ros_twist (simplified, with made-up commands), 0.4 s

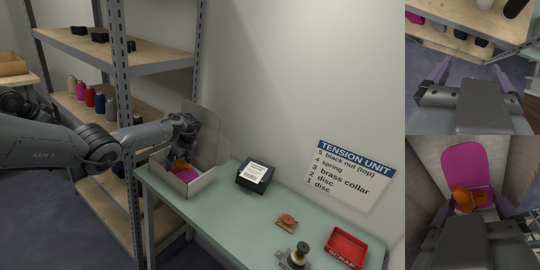R 672 -182 845, 3 21 -98, -99 17 0, 94. L 441 220 957, 63 0 -78, 0 -100 1, 94. Base. Camera 70 -634 1440, 74 44 -51, 55 -83 9

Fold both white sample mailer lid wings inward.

right_twist: {linear: {x: -0.021, y: -0.126, z: 0.020}, angular: {x: -0.25, y: 0.04, z: 0.00}}
right_gripper: {position: 0.094}
left_twist: {linear: {x: 0.000, y: 0.000, z: 0.000}, angular: {x: 0.00, y: 0.00, z: 0.00}}
left_gripper: {position: 0.094}
cmd_vel: {linear: {x: 0.000, y: 0.000}, angular: {z: 0.000}}
